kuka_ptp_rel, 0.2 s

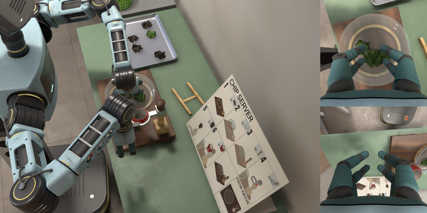R joints 142 77 -122 125 -70 99 130, 362 -301 200, 0 1 -100, -12 99 1, 18, tips 19 -17 131, 19 17 131, -19 17 131, -19 -17 131. L joints 106 -1 -108 90 -77 101 81, 392 17 99, 4 48 -87, 100 -9 0, 29, tips 19 22 130, 19 -23 130, -19 -30 131, -19 30 131. Torso joints 668. Base. Camera 394 -864 1200, 8 58 -81, 99 -13 1

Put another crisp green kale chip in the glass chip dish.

R: PTP_REL {A1 -0.02, A2 -0.11, A3 0.01, A4 -0.02, A5 0.04, A6 -0.05, A7 0.06}
L: PTP_REL {A1 -1.65, A2 -0.97, A3 -1.33, A4 -0.57, A5 -1.10, A6 -1.42, A7 0.61}
